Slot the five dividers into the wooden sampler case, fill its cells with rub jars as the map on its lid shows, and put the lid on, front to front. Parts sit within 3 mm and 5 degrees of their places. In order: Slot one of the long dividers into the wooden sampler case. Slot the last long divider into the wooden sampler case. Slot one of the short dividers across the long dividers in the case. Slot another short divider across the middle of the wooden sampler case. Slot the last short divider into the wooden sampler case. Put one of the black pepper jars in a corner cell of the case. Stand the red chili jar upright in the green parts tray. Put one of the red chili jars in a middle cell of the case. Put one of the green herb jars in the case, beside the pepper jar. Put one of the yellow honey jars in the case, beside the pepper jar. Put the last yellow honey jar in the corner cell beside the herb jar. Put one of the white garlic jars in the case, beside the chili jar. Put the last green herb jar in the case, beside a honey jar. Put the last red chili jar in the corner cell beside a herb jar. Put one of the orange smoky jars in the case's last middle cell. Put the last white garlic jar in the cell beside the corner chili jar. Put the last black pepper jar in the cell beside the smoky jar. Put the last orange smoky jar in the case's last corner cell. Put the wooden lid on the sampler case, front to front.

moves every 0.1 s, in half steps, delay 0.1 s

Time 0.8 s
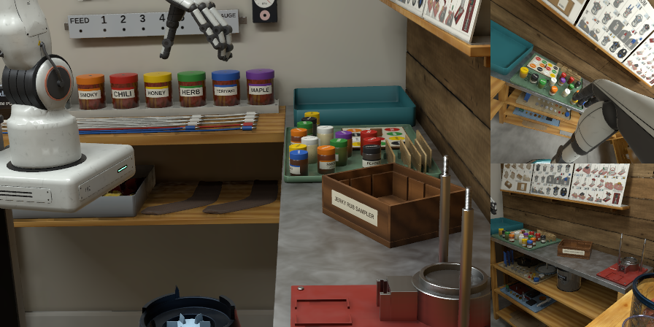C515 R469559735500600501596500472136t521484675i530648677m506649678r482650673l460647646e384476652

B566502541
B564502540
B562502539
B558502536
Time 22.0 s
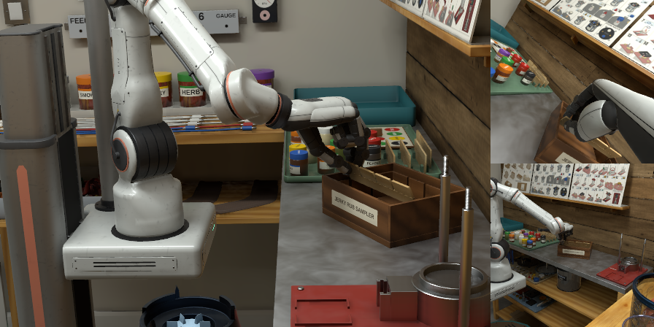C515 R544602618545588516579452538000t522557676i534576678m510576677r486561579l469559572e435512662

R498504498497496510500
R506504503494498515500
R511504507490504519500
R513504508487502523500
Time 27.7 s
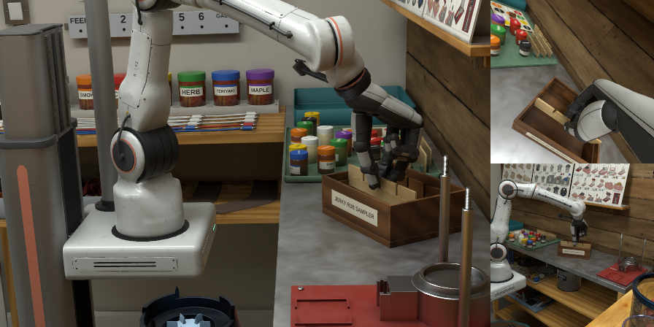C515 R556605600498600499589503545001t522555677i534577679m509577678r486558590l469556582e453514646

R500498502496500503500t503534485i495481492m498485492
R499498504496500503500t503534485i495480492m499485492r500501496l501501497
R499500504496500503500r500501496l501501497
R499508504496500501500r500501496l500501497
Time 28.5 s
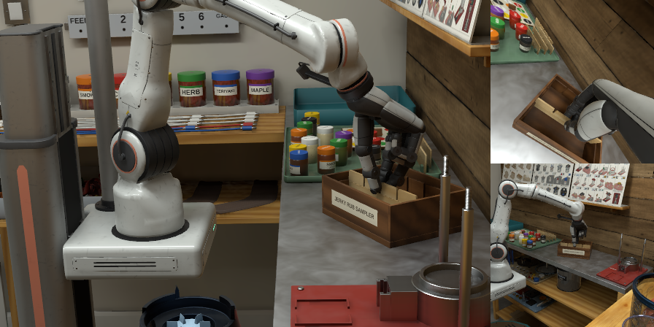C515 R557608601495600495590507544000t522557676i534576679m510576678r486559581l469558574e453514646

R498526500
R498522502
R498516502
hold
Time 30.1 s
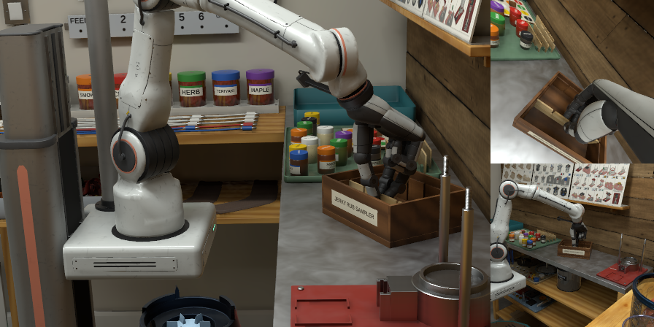C515 R557608601495600495590506544008t522551677i534581679m510581678r485560581l469559573e453514646

R513442540500512500500t500496500m499505500r500497509l500499506
R527464574502520498500i500501500r500499506l501499503
R534482595502526498500r500499505l501500502
R536494599501528496500r500500503l501500502
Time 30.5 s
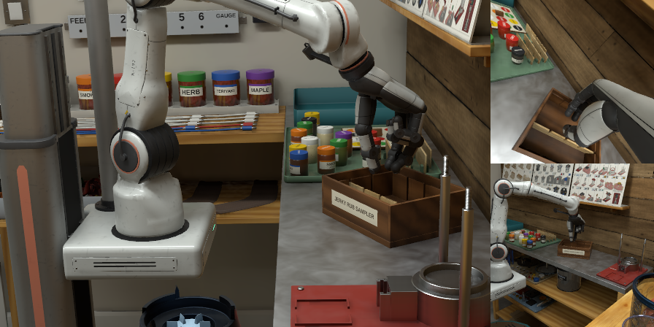C515 R562599615495600497595506531018t522547677i534586678m509586678r486557589l469557579e447513653

R536498601501528494500i500499500r500500503l500500502
R535500603501528494500r500500503l500500502
R535498603501526494500r500500503l500500502
R536498601503522492500l501500502
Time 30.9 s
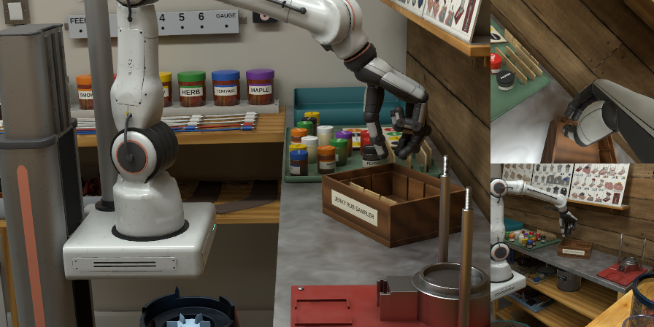C515 R570599637497600498599503510017t522547677i534585678m509586678r486556593l469557582e441512657

R536500601503520490500r500501501
R535500603501518488500l501499501
R535498603502516486500l500499501
R536500601502512486500
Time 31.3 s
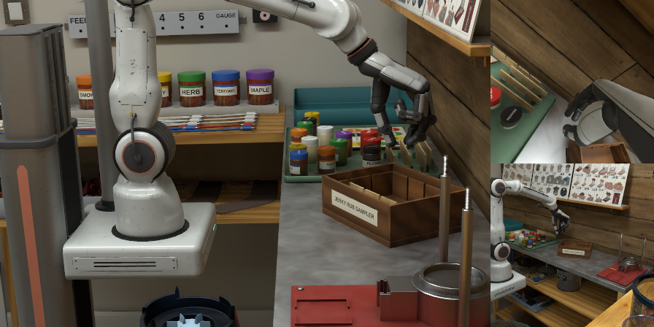C515 R578599659504600499600496496017t522547677i534585678m509586678r486557594l470556584e441512657

R535502603500510486500
R533500603500506484500l501500501
R534498601500502482500
R534500599501500480500
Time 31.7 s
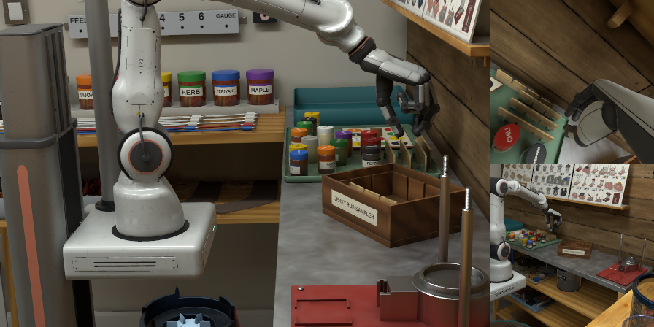C515 R586599682515599498598485491017t522547677i534585678m509586678r486557594l470556585e446513659

R534500601501498478500
R532500601501496478500
R532500599499496478500
R530502595499496478500
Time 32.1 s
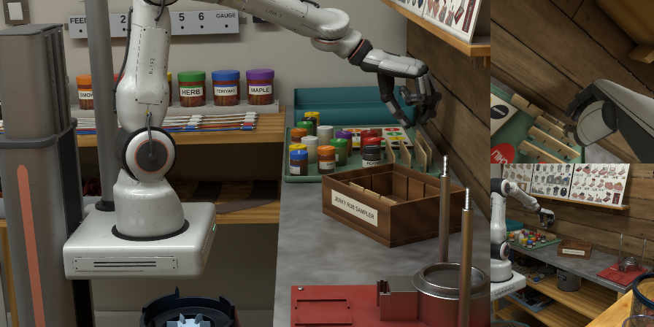C515 R594599704530595497595470493017t522547677i534585678m509586678r486557594l470556585e453514664

R527504586501494480500
R525510572500496484500
R516520546500498488500
R509530525501498492500
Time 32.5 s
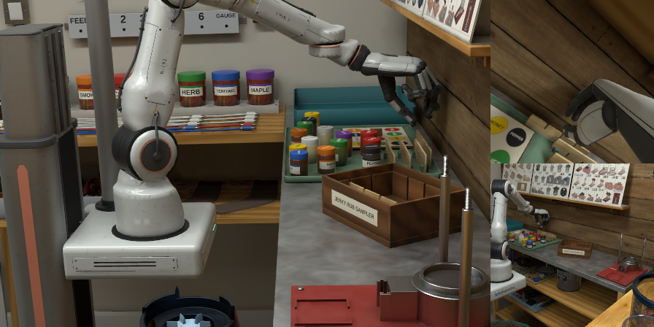C515 R600601720540591496591460496017t522547677i534585678m509586678r486557594l470556585e461516670

R503526506
R500516498
R499508496
hold
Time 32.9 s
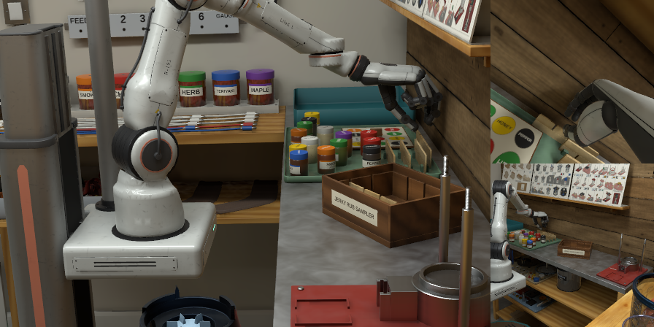C515 R601606722542591497591458497017t522547677i534585678m509586678r486557594l470556585e463517671

hold
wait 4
R497496496
hold
hold
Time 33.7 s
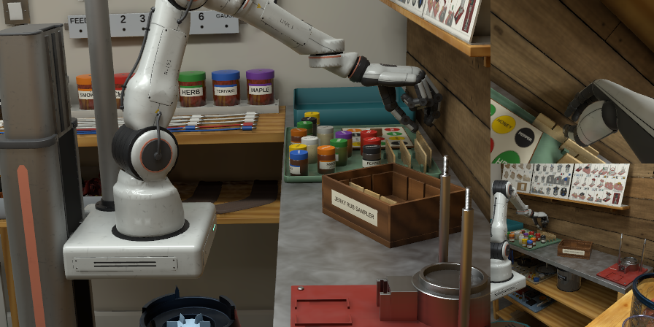C515 R601606721542591497591458496017t522547677i534585678m509586678r486557594l470556585e463517671

hold
R498508498500502498500
R496522498
R496534498500502500500
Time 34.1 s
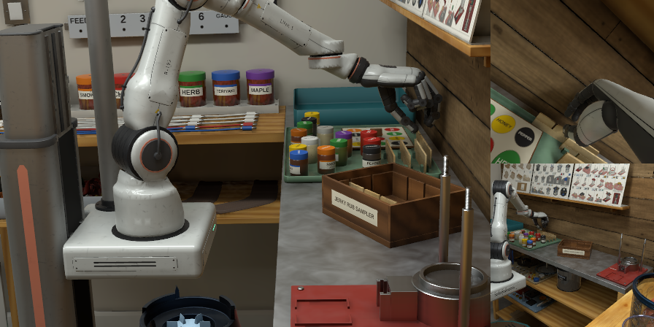C515 R600608721542591497590458496017t522547677i534585678m509586678r486557594l470556585e464517672

R498538498500502500500
R498530498
R498520498
R498506498
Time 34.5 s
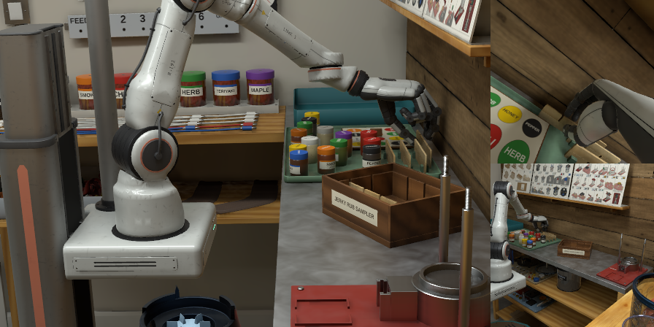C515 R600615721542591497590458495017t522547677i534585678m509586678r486557594l470556585e466518673

hold
hold
Rt500502500i500496500m500498500
R498500498t500505500i500494500m500495500
Ri500494500
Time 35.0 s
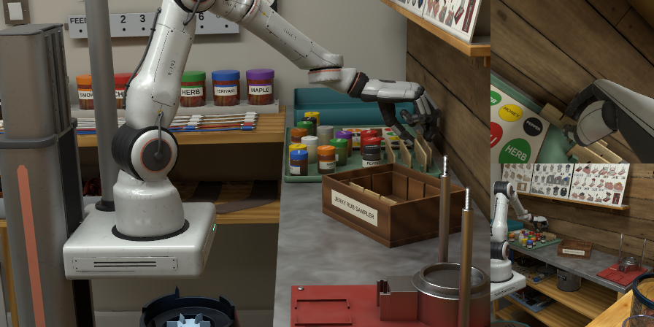C515 R600616721542591497590458495013t522549677i534582678m509584678r486557594l470556585e467518674

Rt500504500i500494499m500495500
Rt500504500i500494499m500495500
Rt500504500i500494500m500495500
Rt500499500i500501500m500495500
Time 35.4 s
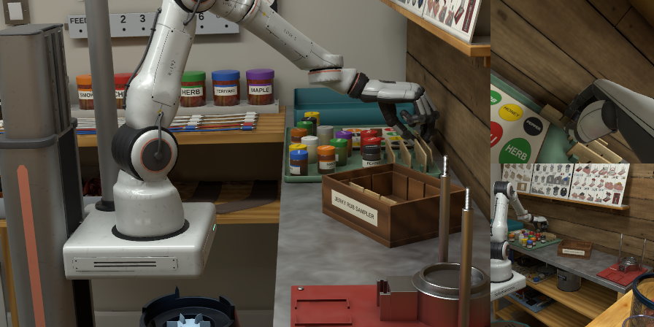C515 R600616721542591497590458495002t522553677i534576678m509578678r486557594l470556585e467518674

Rt500506498i499498499m499498499
Rt501519493i497492496m499493496r500500496l500500497
R498496500t503532487i496486494m499489493
R498486498t504533486i496484493m499486492r500500496l501500496
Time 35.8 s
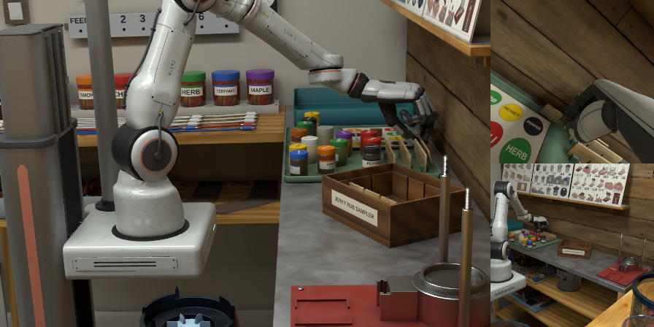C515 R600616721542591497591458495000t521555676i533576678m509576677r486557592l470556583e467518674

R498472498r500500496l501501496
R498450498r500500496
R498430498r500500496l501501497
R497416494r500501496l500501497
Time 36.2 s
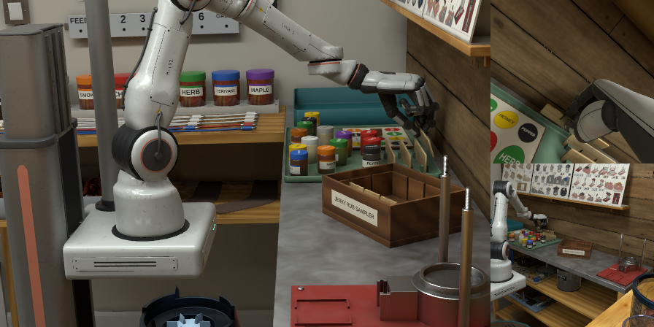C515 R600606721542591497590457495000t521556676i533575677m509575677r486557587l470557578e463517671

R494416483499498504500
R485434458499496510500i497484493r500501496l500501497
R478458433500492516500
R476476420500490518500r499501497l500501497
